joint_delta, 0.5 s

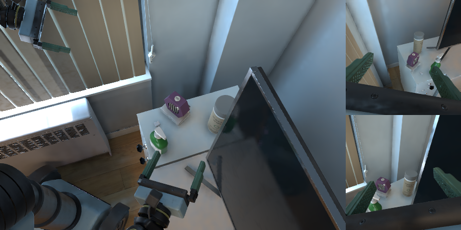R joints -41 7 57 137 90 -45 114, 266 -454 377, 98 6 -18, 11 -94 33, 110. L joints 22 7 -17 114 55 -72 136, 472 -1 397, 41 -84 -35, -91 -34 -25, 110. Torso joints 439. Camera 83 -503 1029, 40 16 -90, 44 -90 4

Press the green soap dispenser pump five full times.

R539518425509298508618442
